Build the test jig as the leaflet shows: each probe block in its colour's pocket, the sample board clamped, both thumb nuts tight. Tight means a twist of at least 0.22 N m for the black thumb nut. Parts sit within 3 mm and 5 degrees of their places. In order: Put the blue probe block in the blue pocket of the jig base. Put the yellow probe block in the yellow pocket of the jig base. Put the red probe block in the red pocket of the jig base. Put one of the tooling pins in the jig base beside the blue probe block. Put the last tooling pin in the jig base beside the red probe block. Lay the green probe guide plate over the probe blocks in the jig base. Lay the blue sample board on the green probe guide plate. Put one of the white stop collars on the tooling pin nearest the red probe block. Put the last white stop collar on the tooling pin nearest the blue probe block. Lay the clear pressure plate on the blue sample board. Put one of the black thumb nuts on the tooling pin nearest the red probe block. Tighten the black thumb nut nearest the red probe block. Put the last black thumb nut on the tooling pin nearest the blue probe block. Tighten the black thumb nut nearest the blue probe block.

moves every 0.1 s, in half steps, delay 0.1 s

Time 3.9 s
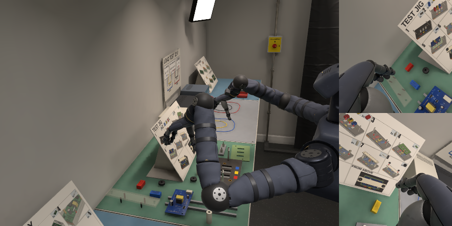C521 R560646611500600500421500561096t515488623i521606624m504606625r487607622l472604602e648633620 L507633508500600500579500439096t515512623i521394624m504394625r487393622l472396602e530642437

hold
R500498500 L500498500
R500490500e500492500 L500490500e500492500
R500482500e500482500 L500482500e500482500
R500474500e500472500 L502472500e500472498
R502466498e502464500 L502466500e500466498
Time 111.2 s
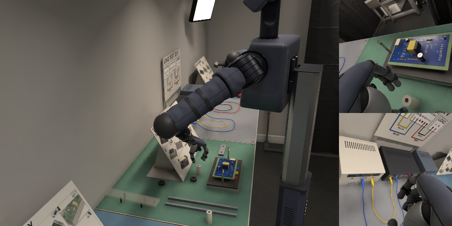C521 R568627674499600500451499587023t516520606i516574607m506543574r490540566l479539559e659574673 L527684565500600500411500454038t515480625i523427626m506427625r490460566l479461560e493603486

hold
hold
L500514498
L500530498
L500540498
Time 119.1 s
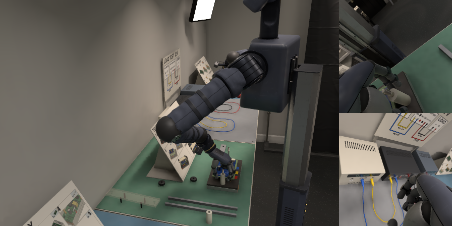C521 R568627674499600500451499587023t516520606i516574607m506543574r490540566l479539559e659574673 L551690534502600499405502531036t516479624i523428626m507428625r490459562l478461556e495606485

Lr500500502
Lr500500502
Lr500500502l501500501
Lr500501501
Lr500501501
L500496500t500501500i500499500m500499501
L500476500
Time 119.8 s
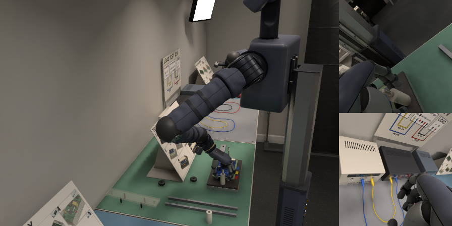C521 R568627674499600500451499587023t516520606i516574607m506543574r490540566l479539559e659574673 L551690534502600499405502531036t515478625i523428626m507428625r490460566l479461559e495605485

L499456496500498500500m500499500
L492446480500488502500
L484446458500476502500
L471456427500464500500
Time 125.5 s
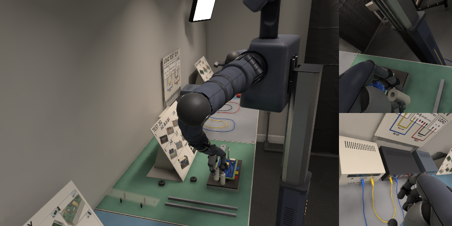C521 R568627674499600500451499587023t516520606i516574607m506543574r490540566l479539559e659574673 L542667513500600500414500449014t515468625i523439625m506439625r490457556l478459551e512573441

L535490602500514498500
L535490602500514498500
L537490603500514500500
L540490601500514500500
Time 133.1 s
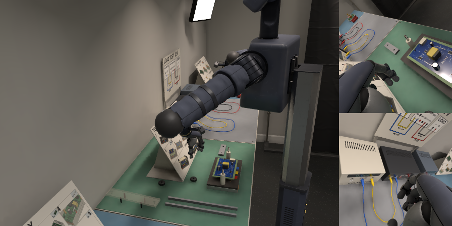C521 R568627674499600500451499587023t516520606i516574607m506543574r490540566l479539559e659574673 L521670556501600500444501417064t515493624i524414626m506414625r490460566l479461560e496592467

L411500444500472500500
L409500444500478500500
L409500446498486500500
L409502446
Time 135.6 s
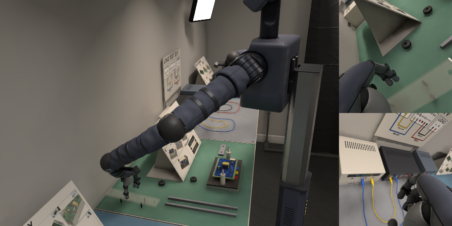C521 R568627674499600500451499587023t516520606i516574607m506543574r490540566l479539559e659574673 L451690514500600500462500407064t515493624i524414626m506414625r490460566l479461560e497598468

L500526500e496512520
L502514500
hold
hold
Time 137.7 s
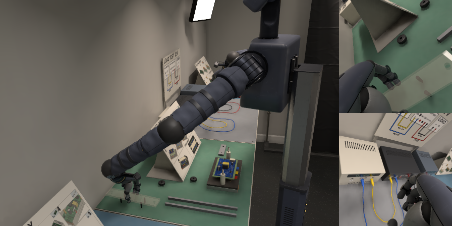C521 R568627674499600500451499587023t516520606i516574607m506543574r490540566l479539559e659574673 L451696514500600500462500407045t515484624i524424626m506424625r491460560l479460554e497601472

L498484500
L498468500500502500500t501477495r499499498l500499499
L500448500500506500500
L502432498500510500500
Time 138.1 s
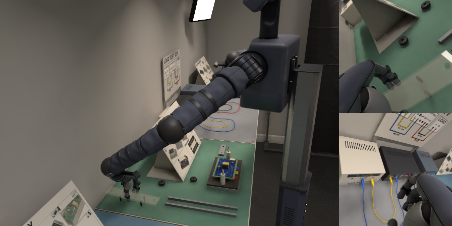C521 R568627674499600500451499587023t516520606i516574607m506543574r490540566l479539559e659574673 L451692514500600500461500408045t515484624i524424626m506424625r490460558l479460553e497599470

L502414498500514500500r500498499l500499499
L504404501500518500500
L524404501500522498500e503444462
L551414502500526498500
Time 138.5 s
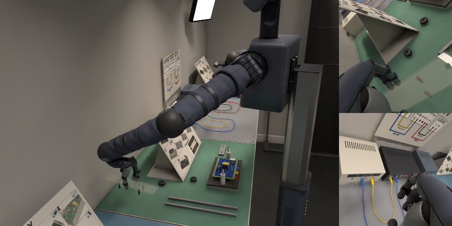C521 R568627674499600500451499587023t516520606i516574607m506543574r490540566l479539559e659574673 L451675514499600500452500412045t515483624i524424626m506424625r490458556l478459551e497589462

L577436503500528498500
L595458504500530498500
L604476502500532498500
L605488504500532498500
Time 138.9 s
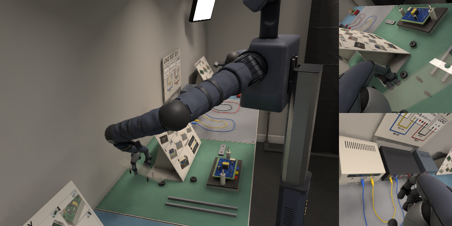C521 R568627674499600500451500587023t516520606i516574607m506543574r490540566l479539559e659574673 L466661514500600500435500424045t515483624i524424626m506424625r490458556l478459551e501580452

L606496508500532498500
L608500512500534498500
L606500518500536498500
L605500526500536500500
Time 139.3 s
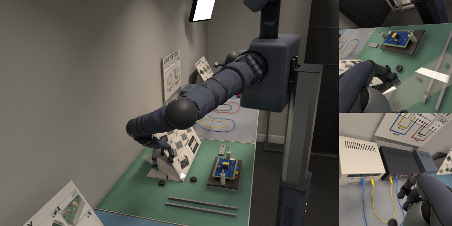C521 R568627674499600500451499587023t516520606i516574607m506543574r490540566l479539559e659574673 L489660515500600500419500442045t515483624i524424626m506424625r490458556l478459551e505576447

L601498536500536500500
L598498543500536498500e479518524
L595500549500536498500
L591498554500536498500
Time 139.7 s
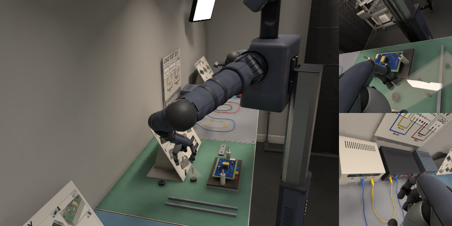C521 R568627673499600500451499587023t516520606i516574607m506543574r490540566l479539559e659574673 L511660522500600500406500466045t515483624i524424626m506424625r490458556l478459551e504579449

L591498558500534498500
L588500562500534500500
L585500567500532500500
L582500571500530498500
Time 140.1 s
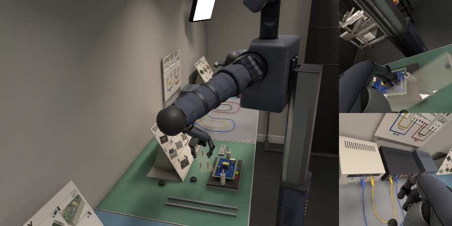C521 R568627674499600500451499587023t516520606i516574607m506543574r490540566l479539559e659574673 L530660534500600500400500492045t515483624i524424626m506424625r490458556l478459551e497589462

L580502570500530498500e474552613
L581506568500528500500
L579512568500526500500
L573522563502522500500
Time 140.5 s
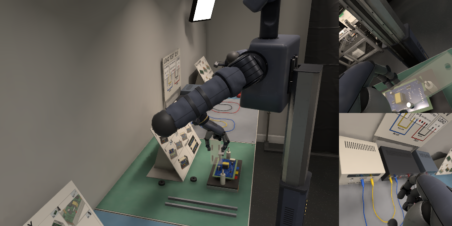C521 R568627674499600500451499587023t516520606i516574607m506543574r490540566l479539559e659574673 L548661549500600499401500514045t515483624i524424626m506424625r490458556l478459551e492601487

L553540543502518500500
L529556520500514498500t503477496
L509554506500508498500
L500544500502504500500
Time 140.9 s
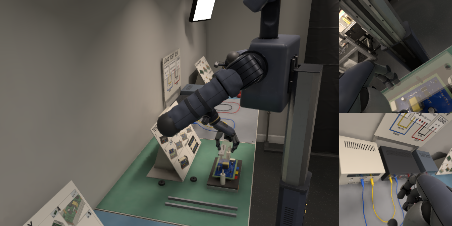C521 R568627674499600500451500587023t516520606i516574607m506543574r490540566l479539559e659574673 L560669559500600499404500528045t515483624i524424626m506424625r490458556l478459551e495610504

L498524500502502500500
hold
hold
hold
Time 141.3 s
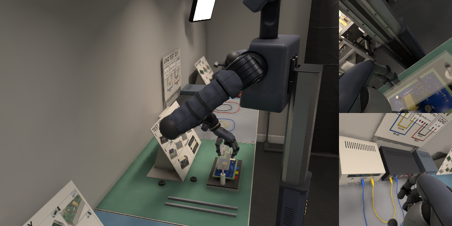C521 R568627673499600500451499587023t516520606i516574607m506543574r490540566l479539559e659574673 L560675559500600500405500530045t515483625i524424626m506424625r490458556l478459551e497613505

L500506498500502500500
L501510496
L498510498
L496506501
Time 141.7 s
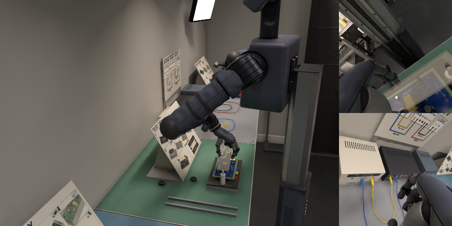C521 R568627674499600500451499587023t516520606i516574607m506543574r490540566l479539559e659574673 L560676559500600500405500531045t515483625i524424626m506424625r490458556l478459551e497613505

L500504502500500502500
L504502501
L504502499t501477495m500510498
L505500497
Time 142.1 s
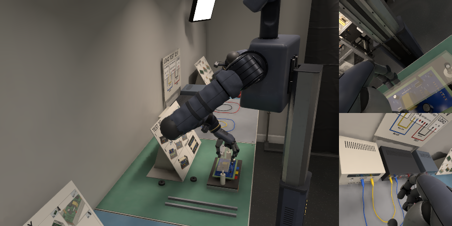C521 R568627674499600500451499587023t516520606i516574607m506543574r490540566l479539559e659574673 L560677559499600500405500531045t516483625i524424626m506424625r490458556l478459551e498614505

L501500496
L496500497
L496502499
L498502502
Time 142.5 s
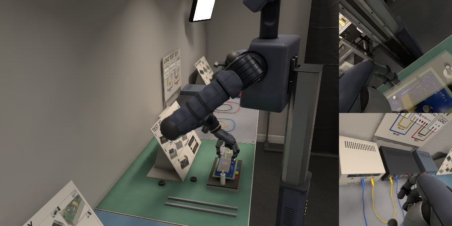C521 R568627674499600500451499587023t516520606i516574607m506543574r490540566l479539559e659574673 L560678559500600500405500531045t515484625i524424626m506424625r490458556l478459551e498614505

L502502500
L504502499
hold
L500500500
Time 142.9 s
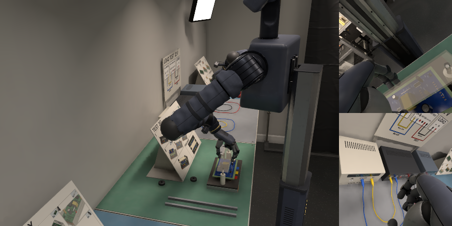C521 R568627674499600500451499587023t516520606i516574607m506543574r490540566l479539559e659574673 L560678559499600500405499531045t515484625i524424626m506424626r490458556l478459551e498614505

L500500502
hold
hold
hold
L500508500
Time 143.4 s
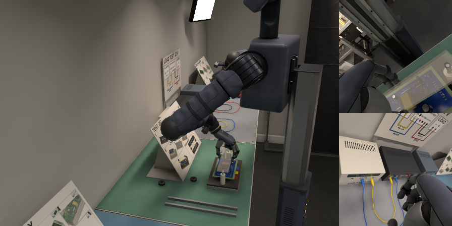C521 R568627674499600500451499587023t516520606i516574607m506543574r490540566l479539559e659574673 L560679559499600500405500531045t515483625i524424626m506424626r490458556l478459551e498614505

L500516498
L498516500
L498510502
hold
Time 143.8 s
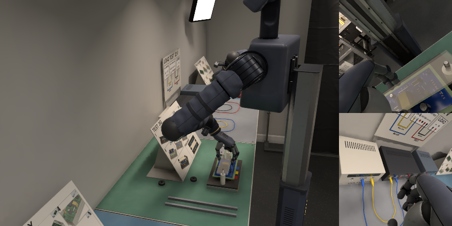C521 R568627674499600500451499587023t516520606i516574607m506543574r490540566l479539559e659574673 L560681559499600500405500531045t515483625i524424626m506424626r490458556l478459551e499615505

L502502500
L504502499
L505502497
L501500496
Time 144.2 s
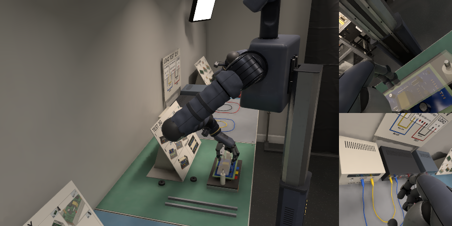C521 R568627674499600500451499587023t516520606i516574607m506543574r490540566l479539559e659574673 L560682559499600500405499531045t515484625i524424626m506424626r490458556l478459551e499615505

L499502496
L496502499
L498502502
L500500502
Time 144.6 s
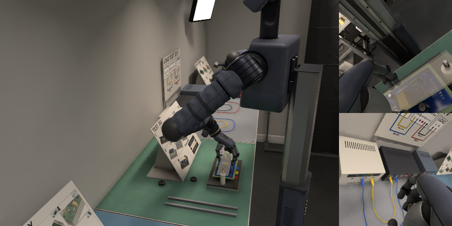C521 R568627674499600500451499587023t516520606i516574607m506543574r490540566l479539559e659574673 L560683559499600500405500531045t515484625i524424626m506424626r490458556l478459551e499615505

L504502499
L502504498
L500506500
hold
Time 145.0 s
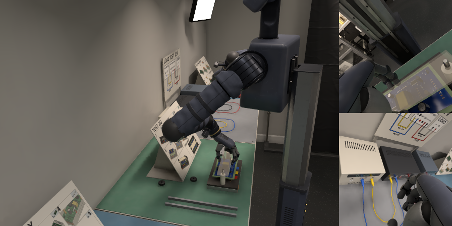C521 R568627674499600500451499587023t516520606i516574607m506543574r490540566l479539559e659574673 L560683559499600500405500531045t515484625i524424626m506424626r490458556l478459551e499616505

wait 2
Lt501482497i499509499m500507498
Lt500494499i500503499m500503499
Lt500501500i500499500m500499500
Lt500502500i500498500m500498500
Lt500503500i500497500m500497500
Lt500504500i500496500m500496500
Lt500507500i500493500m500493500r500500503l500501501
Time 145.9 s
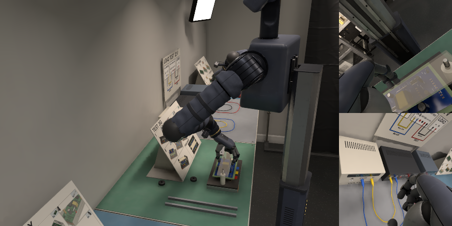C521 R568627674499600500451499587023t516520606i516574607m506543574r490540566l479539559e659574673 L560684559499600500405500531050t515486625i524421626m506421626r490458556l478459551e499616505

Lt500505500r500501504l501502505
Lr500500505l500501504
Lr500501504l500501503
Lt500499500r500500503l500500502
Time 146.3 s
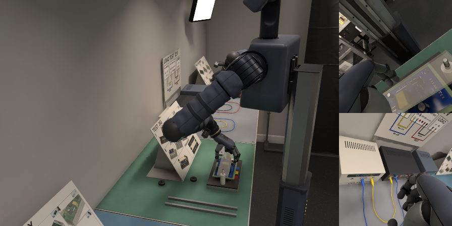C521 R568627674499600500451499587023t516520606i516574607m506543574r490540566l479539559e659574673 L560684559499600500405500531063t515492625i524415626m506415626r490458560l478460555e499616505

hold
Lr500500502l501500502
Lr500500502
Ll500500502
L500498500r500501501l500500502
L500480500r500501501
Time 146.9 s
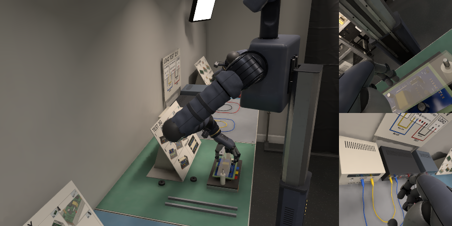C521 R568627674499600500451499587023t516520606i516574607m506543574r490540566l479539559e659574673 L560684559499600500405500531062t515492625i524415626m506415626r490458565l479461558e499616505

L500460500
L498444500
L500438500e481474504
L500446500
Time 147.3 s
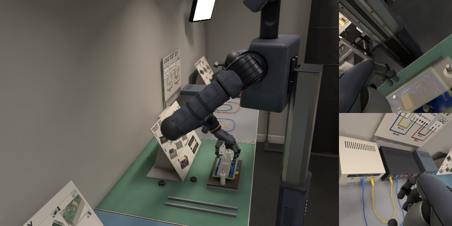C521 R568627674499600500451499587023t516520606i516574607m506543574r490540566l479539559e659574673 L560676559499600500405499531062t515492625i524415626m506415626r490459566l478461560e497613505

L500460498
L500478498
L500492500
hold
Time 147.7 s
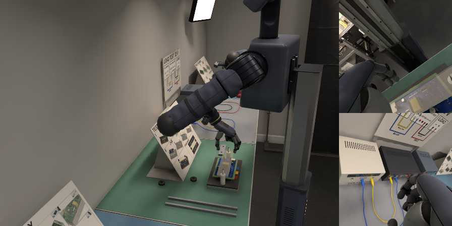C521 R568627674499600500451499587023t516520606i516574607m506543574r490540566l479539559e659574673 L560667559499600500405499531062t515492625i524415626m506415626r490459566l478461560e495610506

hold
B500500501
B498500509
B494500523
B490500540
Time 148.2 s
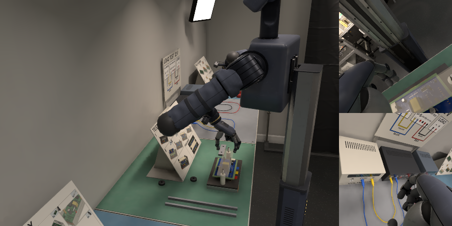C521 R567627673499600500450500587023t516520606i516574607m506543574r490540566l479539559e658574674 L560667559499600500405500530062t515492625i524415626m506415626r490459566l478461560e495610505

R499498494 B487499553
B485499563
L499500496 B484499569
R500500500500498498500 B484499570
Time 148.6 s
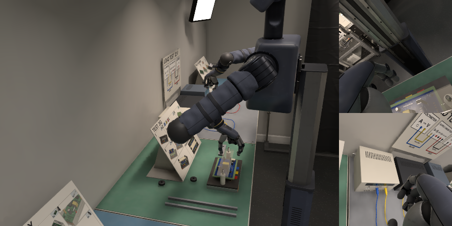C521 R553627663499600500438500579023t516520606i516574607m506543574r490540566l479539559e643574677 L563667549499600500401500516062t515492625i524415626m506415626r490459566l478461560e507610486

R500500502 B484499567
R500500502500500500500 B485499559
B488499548
R502500500 B492500534
